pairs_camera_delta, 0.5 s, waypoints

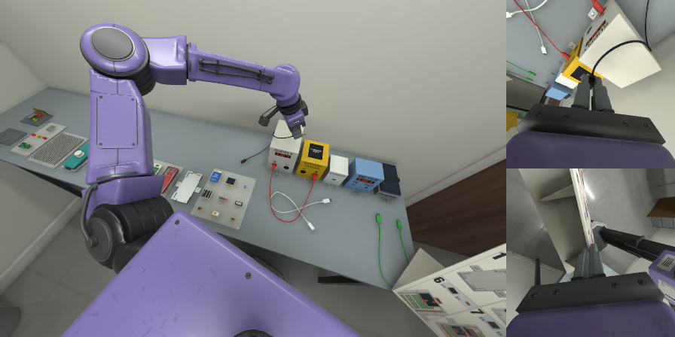R 676 299 244, -39 74 55, -69 16 -71, 2. L 153 -125 596, 36 45 82, -21 -82 54, 11. Base. Head 32 56. Camera 652, 0 -56 -83

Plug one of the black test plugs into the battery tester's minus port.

R: position x=+0 y=+0 z=-1 rotation rx=-0.1 ry=-0.2 rz=+0.2 grip=-2 | L: position x=+79 y=+146 z=+2 rotation rx=-0.1 ry=-20.3 rz=-30.3 grip=-11 | base forward=+0 left=+0 turn_left=+0.0
